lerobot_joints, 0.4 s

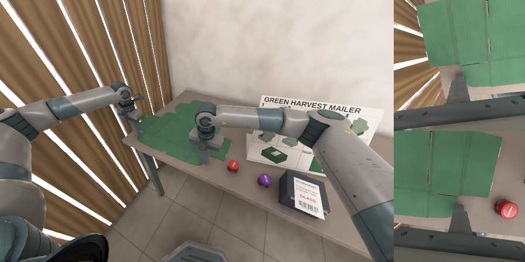R joints 85 8 -90 104 -95 92 -71, 499 63 12, 0 -4 -100, -22 -97 4, 0. L joints 81 64 -83 97 83 -89 19, 593 472 12, 1 4 -100, -23 -97 -4, 0. Torso joints 598. Base. Head 13 42. Camera 137 22 529, 72 17 -67, 23 -97 0
{"right_j1.pos": 84.9, "right_j2.pos": 8.1, "right_j3.pos": -90.3, "right_j4.pos": 103.9, "right_j5.pos": -95.2, "right_j6.pos": 92.4, "right_j7.pos": -71.2, "right_grip.pos": 0, "left_j1.pos": 80.6, "left_j2.pos": 64.3, "left_j3.pos": -82.9, "left_j4.pos": 96.6, "left_j5.pos": 83.4, "left_j6.pos": -89.4, "left_j7.pos": 19.0, "left_grip.pos": 0, "t1.pos": 597.8, "forward.pos": 0.0, "left.pos": 0.0, "turn_left.pos": 0.0, "pan.pos": 13.1, "tilt.pos": 42.0}

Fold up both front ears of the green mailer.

{"right_j1.pos": 84.6, "right_j2.pos": 8.5, "right_j3.pos": -90.3, "right_j4.pos": 106.4, "right_j5.pos": -95.2, "right_j6.pos": 92.3, "right_j7.pos": -69.1, "right_grip.pos": 0, "left_j1.pos": 80.2, "left_j2.pos": 66.1, "left_j3.pos": -82.6, "left_j4.pos": 97.9, "left_j5.pos": 83.8, "left_j6.pos": -89.4, "left_j7.pos": 18.4, "left_grip.pos": 0, "t1.pos": 597.8, "forward.pos": 0.1, "left.pos": 0.0, "turn_left.pos": 0.0, "pan.pos": 13.1, "tilt.pos": 42.0}
